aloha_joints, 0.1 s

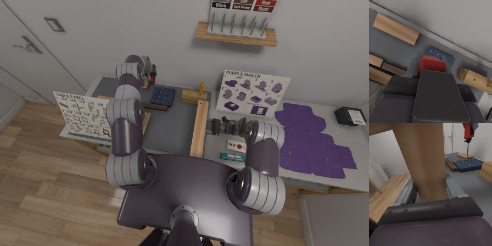R joints 8 86 45 31 -98 -92 -163, 431 -19 120, 0 100 -2, 100 0 0, 70. L joints 15 68 12 47 0 22 0, 705 362 225, 50 14 -85, 25 -97 -1, 46. Torso joints 870. Base. Head 10 62. Camera 9 12 926, 46 8 -88, 17 -99 0
[0.262, 1.178, 0.203, 0.821, -0.001, 0.388, -0.008, 0.49, 0.146, 1.506, 0.783, 0.542, -1.710, -1.600, -2.838, 0.74, 0.870, 0.000, 0.000, 0.000, 0.168, 1.083]

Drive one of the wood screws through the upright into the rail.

[0.263, 1.153, 0.205, 0.837, 0.000, 0.395, -0.010, 0.38, 0.146, 1.506, 0.782, 0.543, -1.710, -1.603, -2.832, 0.63, 0.870, 0.000, 0.000, 0.000, 0.170, 1.083]
